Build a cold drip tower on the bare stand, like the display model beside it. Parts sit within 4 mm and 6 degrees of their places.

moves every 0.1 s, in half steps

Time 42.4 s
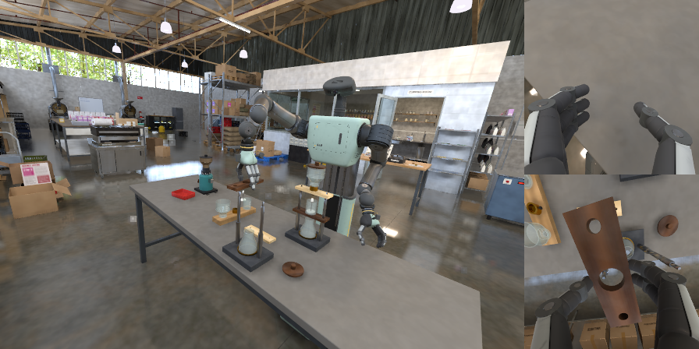C515 R488573490501600501568500427053t500464645i523531646m500535647r477581644e502484561 L649648498496577437400499506065t500542645i523460646m500459647r477459647e693559600

R506498491499464498500
R506498491499462498500
R505498489497462500500
R505498489498462501500
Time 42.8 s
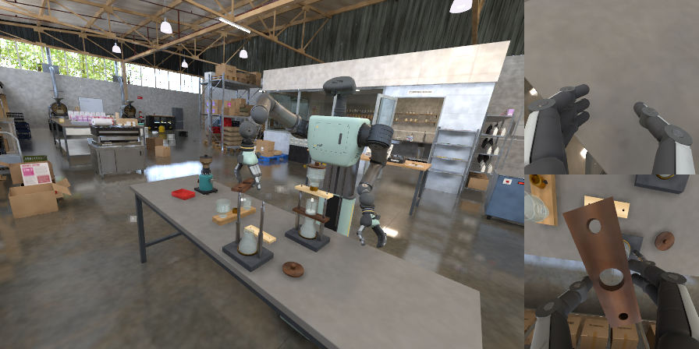C515 R489573487501600501588499452053t500464645i523531646m500535647r477581644e504483558 L649648498496577437400499506065t500542645i523460646m500459647r477459647e693559600

R506496491500462500500
R506496491500462500500
R508498490499464498500
R508498490499462498500
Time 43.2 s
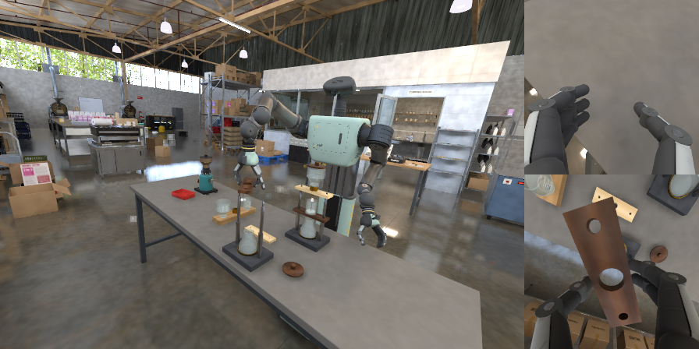C515 R490573484501600501598499479053t500464645i523531646m500535647r477581644e507483556 L649648498496577437400499506065t500542645i523460646m500459647r477459647e693559600

R505498489500462500500e509512484
R505496489500462500500e507516485
R506498491499462498500e511504488
R506498491499462498500e514500488
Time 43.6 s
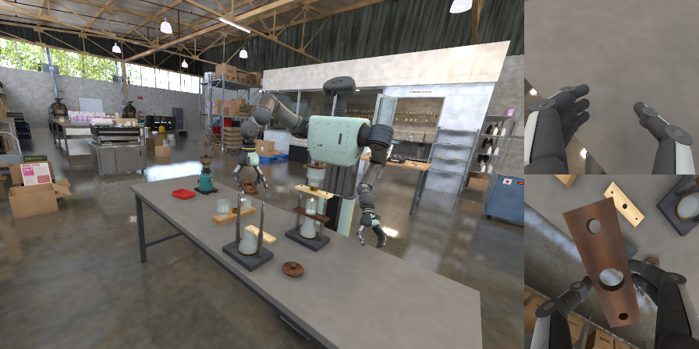C515 R490573482501600501600499508053t500464645i523531646m500535647r477581644e509484553 L649648498496577437400499506065t500542645i523460646m500459647r477459647e693559600

R506498491500462500500e512506486
R506498491500464500500e511508485
R506498491500462500500
R506498491499462498500
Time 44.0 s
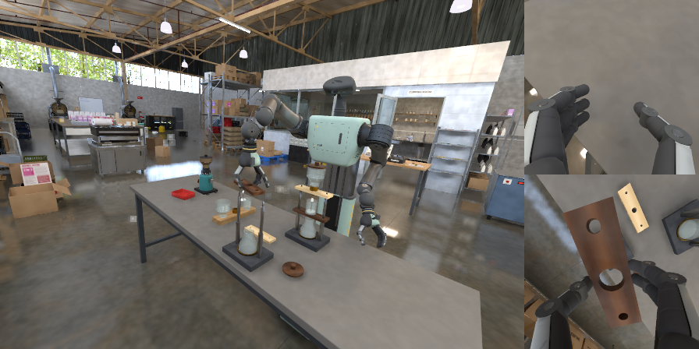C515 R492573479501600502593499537053t500464645i523531646m500535647r477581644e512484550 L649648498496577437400499506065t500542645i523460646m500459647r477459647e693558600

R507498493499464498500e509510489
R510500493500468500500
R518508495500476500500
R525514497498484501500
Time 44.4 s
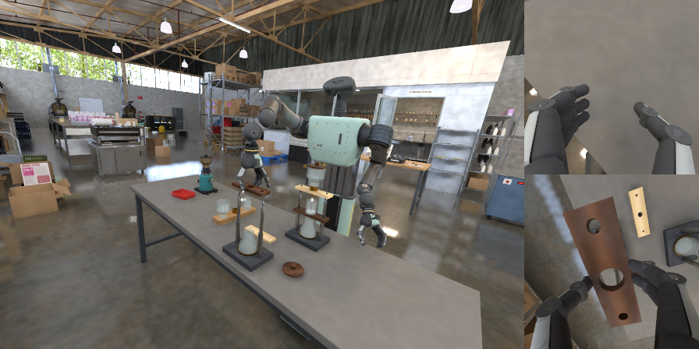C515 R494574477501600502583498556053t500464645i523531646m500535647r477581644e514486548 L649648498496577437400499506065t500542645i523460646m500459647r477459647e693559600

R519524499498492501500
R507528503e489526495
R501518502e491526494
R500506503499500498500
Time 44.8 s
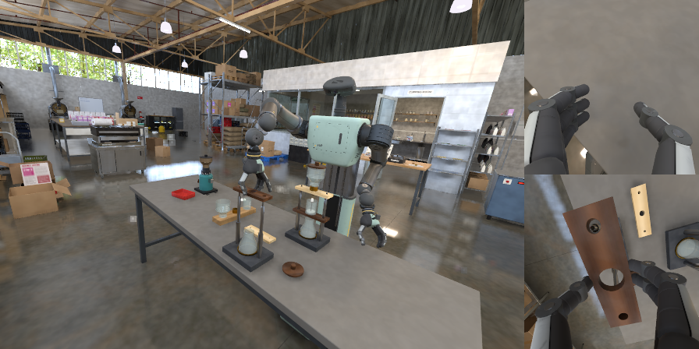C515 R496579477501600502582499557053t500464645i523531646m500535647r477581644e512489548 L649648498496577437400499506065t500542645i523460646m500459647r477459647e693559600

hold
hold
hold
hold
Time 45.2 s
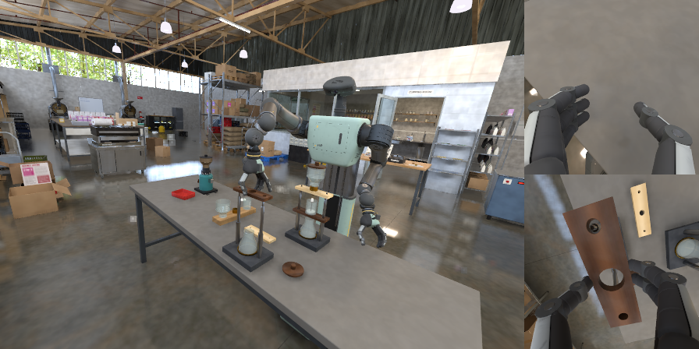C515 R496579477501600501582499558053t500464645i523531646m500535647r477581644e512489548 L649648498496577437400499506065t500542645i523460646m500459647r477459647e693558600

R500500500501500502500
R499504498501500504500
R498506497
R499506498500500503500
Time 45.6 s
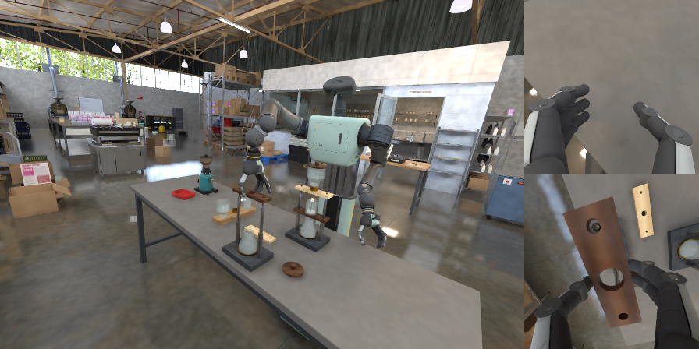C515 R495580476499600502582500558053t500464645i523531646m500535647r477581644e513490547 L649648498496577437400499506065t500542645i523460646m500459647r477459647e693559600

R500508500
R501508502
R502508503
R502510503
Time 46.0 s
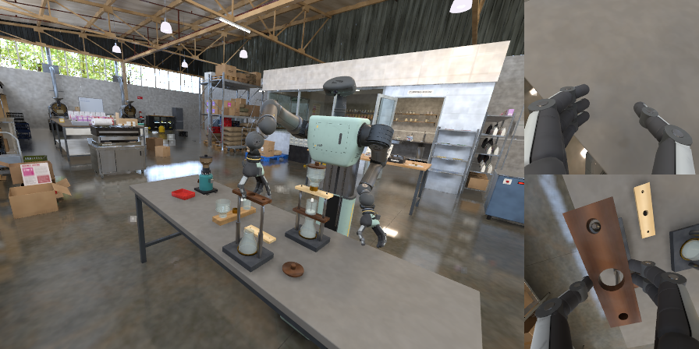C515 R495583476498600502582500558053t500464645i523531646m500535647r477581644e512491547 L649648498496577437400499506065t500542645i523460646m500459647r477459647e693558600

R502510503
R500508503
R501508502
R501510502
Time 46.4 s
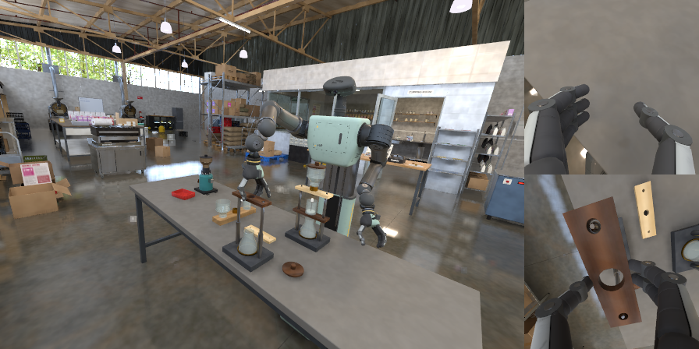C515 R495585476498600502582500558053t500464645i523531646m500535647r477581644e512493547 L649648498496577437400499506065t500542645i523460646m500459647r477459647e693558600

R501510502
R501508502
R502508503
R502510503
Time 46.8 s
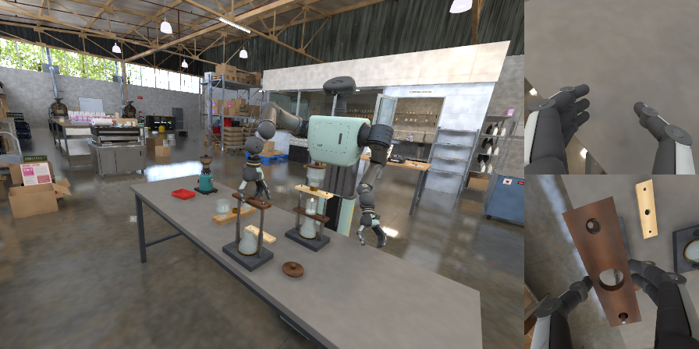C515 R495588476498600501582501558053t500464645i523531646m500535647r477581644e512494546 L649648498496577437400499506065t500542645i523460646m500459647r477459647e693558600

R501510504
R502508503
R502502503
hold
hold
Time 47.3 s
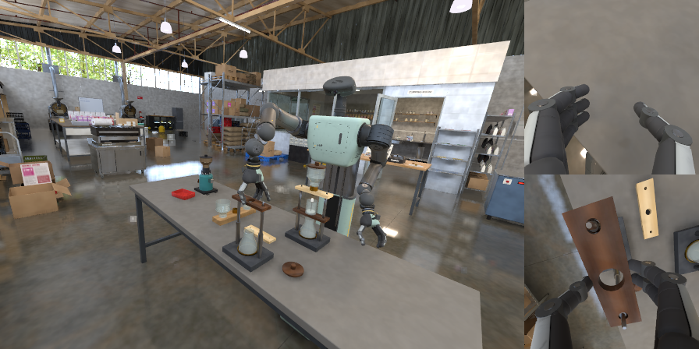C515 R495589476498600502582500558053t500464645i523531646m500535647r477581644e511495546 L649648498496577437400499506065t500542645i523460646m500459647r477459647e693558600

R501514502497500502500
R501534502494500502500m500477494r500499500e481526508
R500550503496500501500e482540505
R501562504
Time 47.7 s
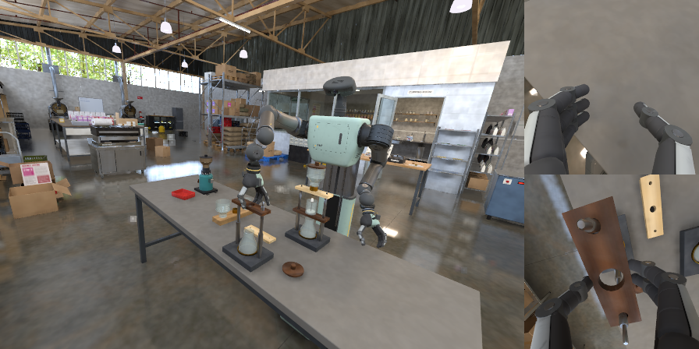C515 R495596476497600499582503558053t500464645i523531646m500535647r477580645e509500547 L649648498496577437400499506065t500542645i523460646m500459647r477459647e693559600

R501566502498500501500r500498501
R503564500497500502500
R502560503
R501554504
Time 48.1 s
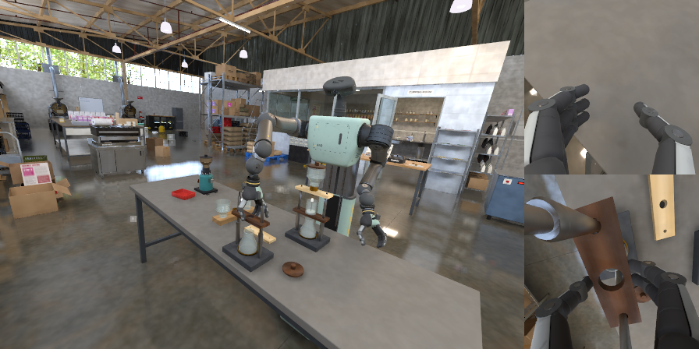C515 R495611476497600498582504558053t500464645i523531646m500535647r477578645e508509546 L649648498496577437400499506065t500542645i523460646m500459647r477459647e693559600

R501540502e505538494
R501526502e502530496
R501518502e502520496
R501516502e504514495
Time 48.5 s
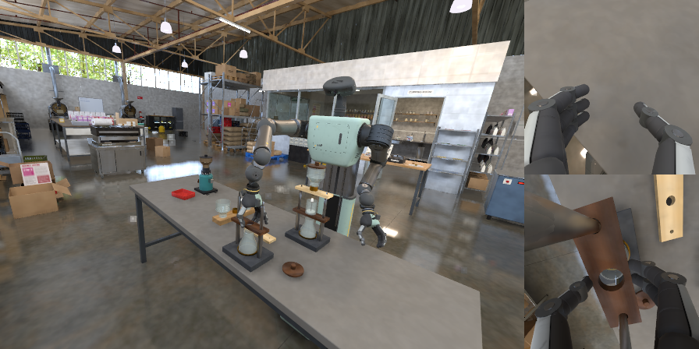C515 R495618476497600498582504558053t500464645i523531646m500535647r477578645e508515545 L649648498496577437400499506065t500542645i523460646m500459647r477459647e693558600

Re503510498
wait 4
Rt500517496i500487497m500483496
Rt500506499i500496499m500494499
Rt500499500i500501500m500501500
hold
Ri500501500m500501500
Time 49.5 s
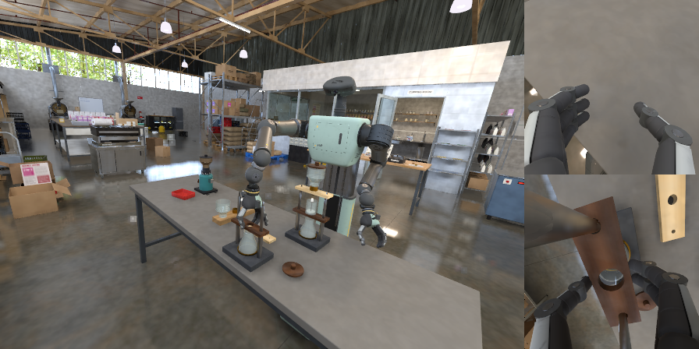C515 R495619476496600498581504558056t500462645i523532646m500536647r477578645e509516545 L649648498496577437400499506065t500542645i523460646m500459647r477459647e693559600

Rt500499500
Rt500497500i500503500m500503500
R500496503t500493500i500509500m500507500r500508496 L501498502
R500492503t500489500i500513500m500509500r500514492 L501488502e522500487
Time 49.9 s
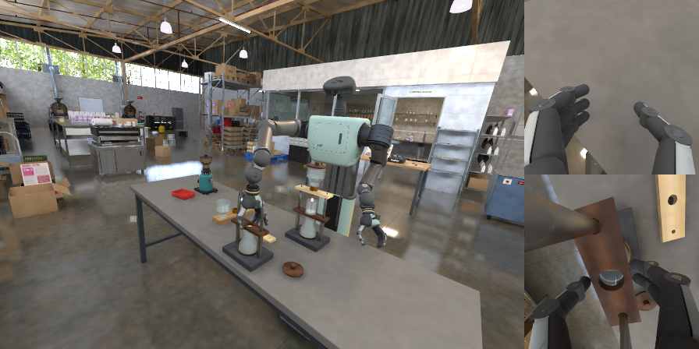C515 R495619476496600498582504558065t500458645i523537646m500541647r477581644e509516545 L649648498496577437400499506065t500542645i523460646m500459647r477459647e693558600

R501486502t500489500i500513500m500511500r500514492 L501478502e550498467
R504476502i500509500m500507500r500513491 L503466500e580500437
R504462502t500496500i500505500r500513491 L502460499e582500428
R503444500m500501500r500510492 L503466500e553498446
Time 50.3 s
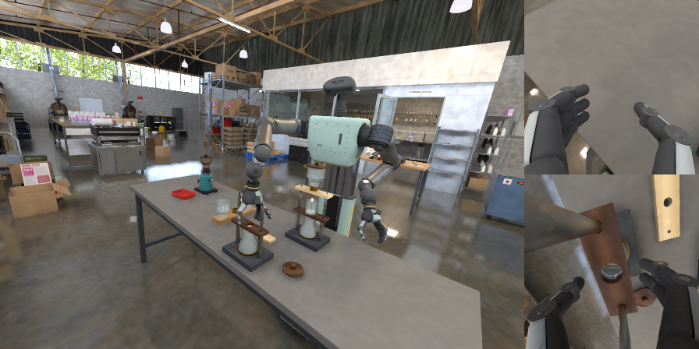C515 R495613476496600498582504558082t500450645i523548647m500549647r477598633e508513546 L650640498495577437400499506065t500542645i523459646m500459647r477459647e708558589

R501430502 L501474502e529500468
R504428509 L500486503e511502485
R514430520r500502499
R532436536
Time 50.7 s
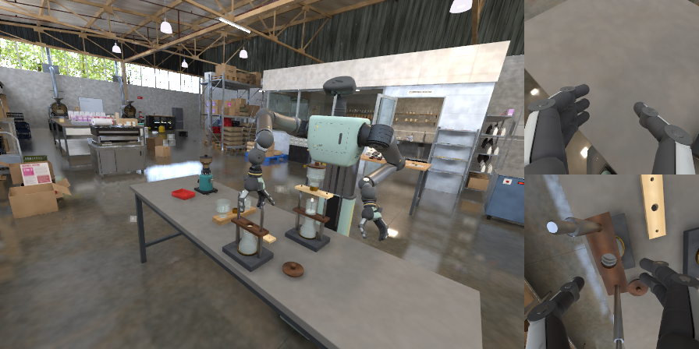C515 R497598478496600497582505558082t500450645i523548647m500549647r477603629e505503550 L650638498496577437400499506065t500542645i523459646m500459647r477459647e712557584

R548444554
R556454563
R554462560r500501499
R542472546r500502498
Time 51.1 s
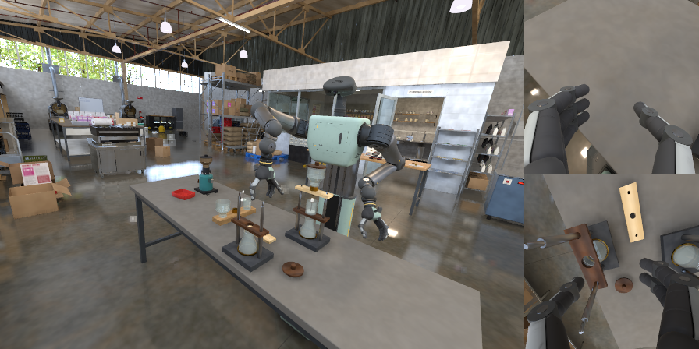C515 R509589491496600497582505558082t500450645i523548647m500549647r477601631e498494561 L650638498496577437400499506065t500542645i523459646m500459647r477459647e712557585

R528482529
R516492516
hold
hold
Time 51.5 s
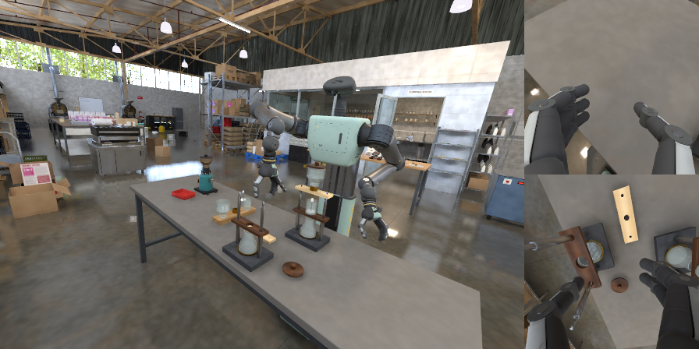C515 R511587494496600497582504558082t500450645i523548647m500549647r477601631e496493563 L650638498496577437400499506065t500542645i523459646m500459647r477459647e712558585

hold
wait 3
R503500500
hold
hold
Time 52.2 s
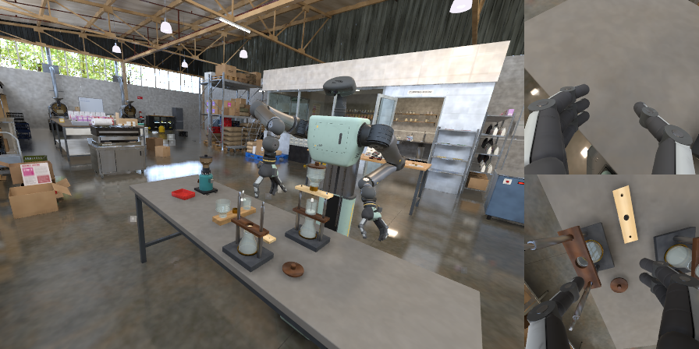C515 R511587493497600498582504558082t500450645i523548647m500549647r477601631e496493563 L650638498496577437400499506065t500542645i523459646m500459647r477459647e712557585

hold
B499499500
B497494500
B493486500
B489478500
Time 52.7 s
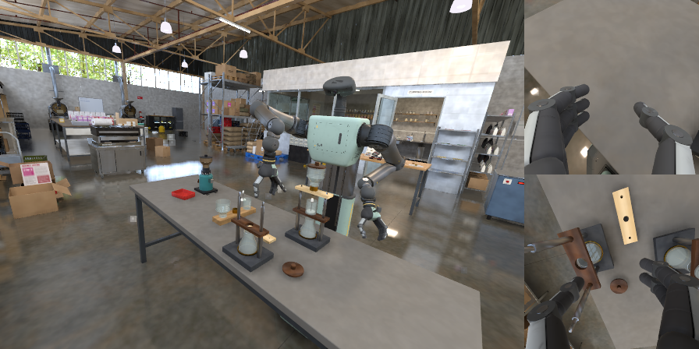C515 R511588495496600498582504558082t500450645i523548647m500549647r477601631e495493566 L649638499496578437400499506065t500542645i523459646m500459647r477459647e711557587

B485471500
B482464500
B479458500
B477453501
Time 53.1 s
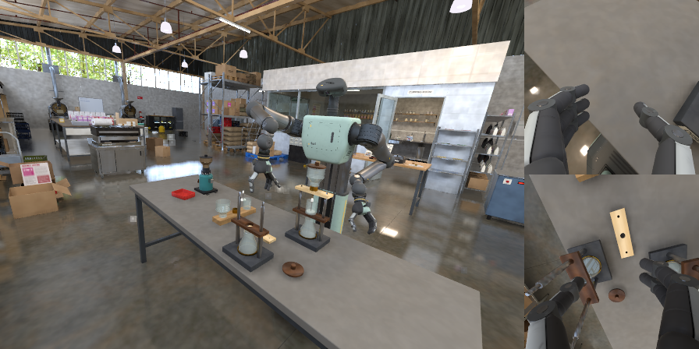C515 R504587512497600498582504558082t500450645i523548647m500549647r477601631e489493582 L642638517496577437400499506065t500542645i523459646m500459647r477459647e704557603

B475448501
B473444500
B471441500
B470439500
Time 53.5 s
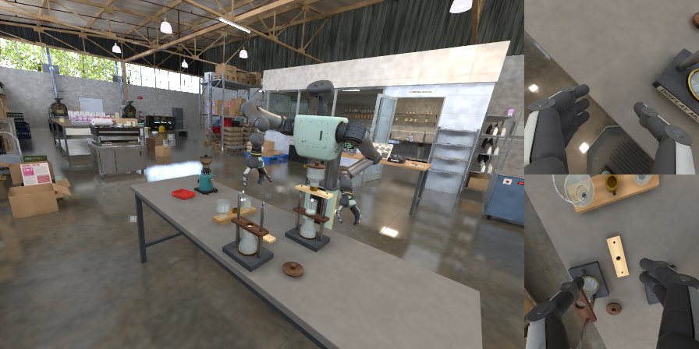C515 R494587536497600498582504558082t500450645i523548647m500549647r477601631e478493606 L632638541496577437400499506065t500542645i523459646m500459647r477459647e694557628

B469438500
B469438500
B469438501
B470439501
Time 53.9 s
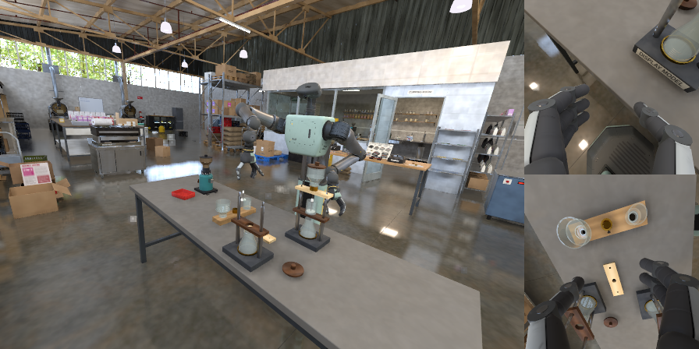C515 R482587565497600498581504558082t500450645i523548647m500549647r477601631e467493634 L620638570496577437400499506065t500542645i523459646m500459647r477459647e682557656

B471442500
B473445500
B475449500
B477454500
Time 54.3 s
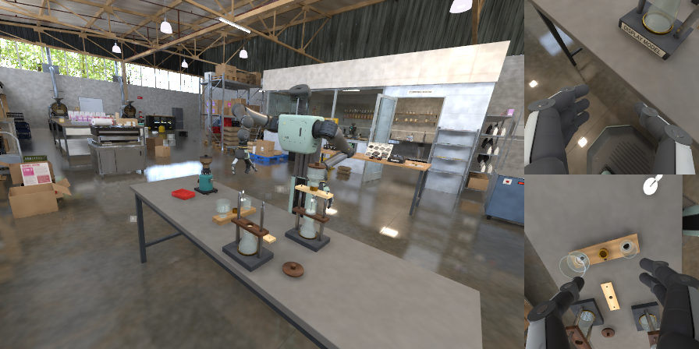C515 R471587590497600497581504558082t500450645i523548647m500549647r477601631e456493659 L609638595496577437400499506065t500542645i523459646m500459647r477459647e671558681

B480460500
B483466500
B486472500
B490480500
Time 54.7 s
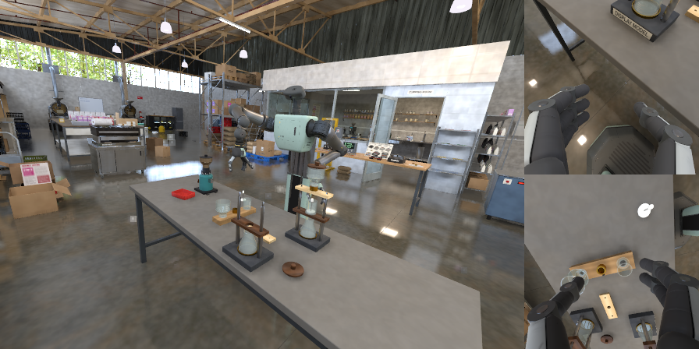C515 R465587605497600497581504558082t500450645i523548647m500549647r477601631e449493675 L603638610496577437400499506065t500542645i523459646m500459647r477459647e665558697

B494487500
hold
hold
hold
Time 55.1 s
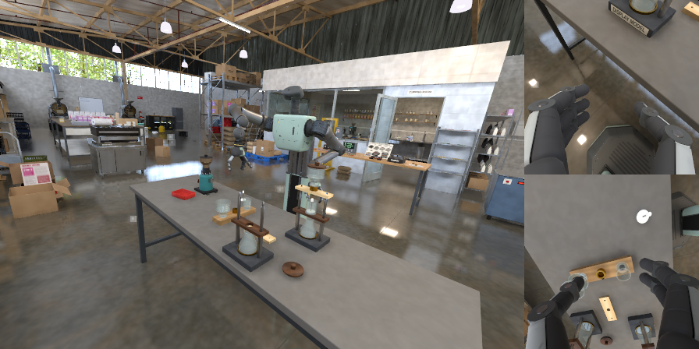C515 R463587609497600498581504558082t500450645i523548647m500549647r477601631e448493678 L601638614496577437400499506065t500542645i523459646m500459647r477459647e663558701

hold
hold
hold
hold
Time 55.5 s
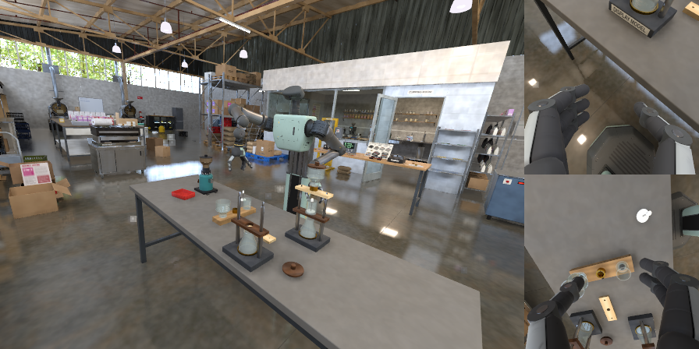C515 R463587609497600498581504558082t500450645i523548647m500549647r477601631e448493678 L601638614496577437400499506065t500542645i523459646m500459647r477459647e663557701

hold
hold
hold
L485500496498504501500t500501500i500498500m500499500r500499500
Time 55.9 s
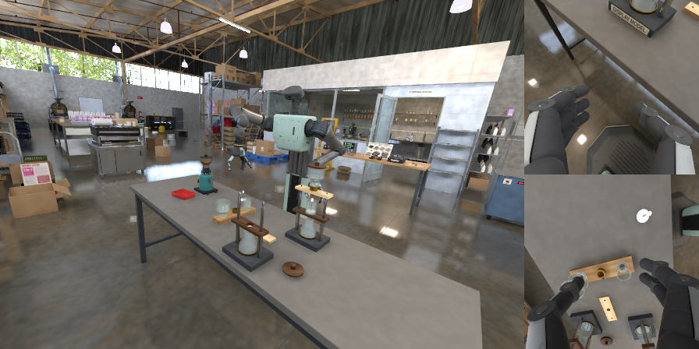C515 R463587609497600498581504558082t500450645i523548647m500549647r477601631e448493678 L601638614496577437400499506065t500542645i523459646m500459647r477459647e663557701

L466502490498510501500t500505500i500495500m500495500r500495500
L441506482497518502500t500508500i500492500m500492500r500492500
L421508474495524503500t500508500i500492500m500492500r500492500
L407508468495528503500t500506500
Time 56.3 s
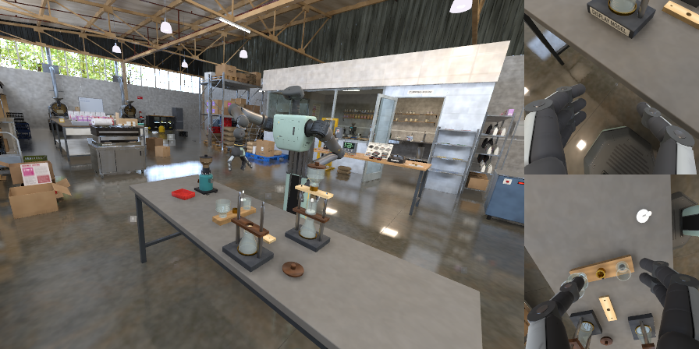C515 R463587609497600498581504558082t500450645i523548647m500549647r477601631e448493678 L591639611489576436401498516075t500547645i523454646m500454647r477454647e660565697

L398508466496530505500
L398508466496530505500
L399508468496530505500m500499500
L399508468496532505500e479556427
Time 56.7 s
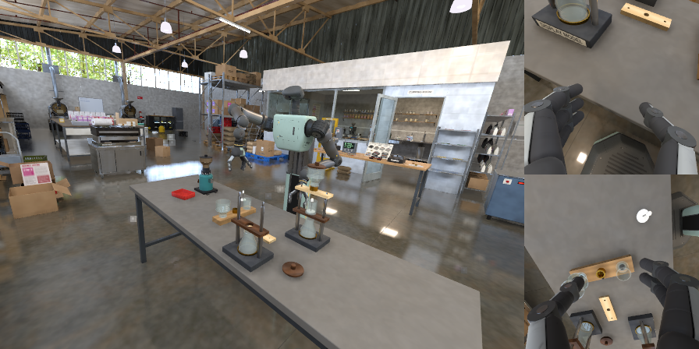C515 R463587609497600498581504558082t500450645i523548647m500549647r477601631e448493678 L566641602470573438408496540083t500551645i523450646m500451647r477450647e654579686

L399508468495532503500e478552420
L399504470495532506500e477546421
L398498476495536506500
L404492484495538506500
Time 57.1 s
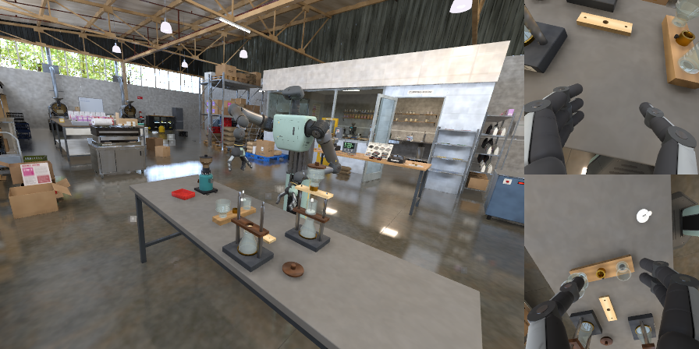C515 R463587609497600498581504558082t500450645i523548647m500549647r477601631e448493678 L544642595453569445421496561083t500551645i523450646m500450647r477450647e649590670

L409486492495538506500
L416480502495538506500
L422476511495538506500
L425472515495538506500
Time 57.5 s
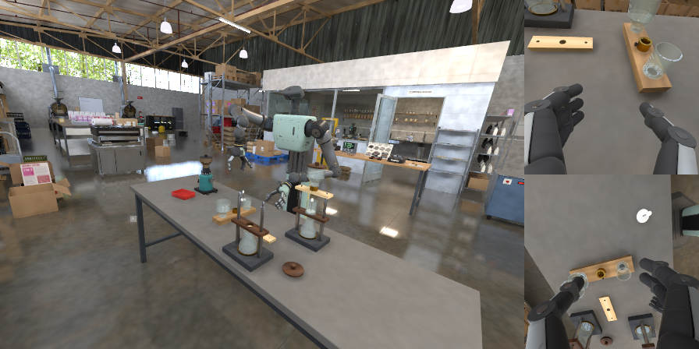C515 R463587609497600498581504558082t500450645i523548647m500549647r477601631e448493678 L524638595437565457442497581083t500551645i523450646m500450647r477450647e645594655

L429470518495538506500
L432470518495538506500
L433470520496538505500
L435482516496534505500
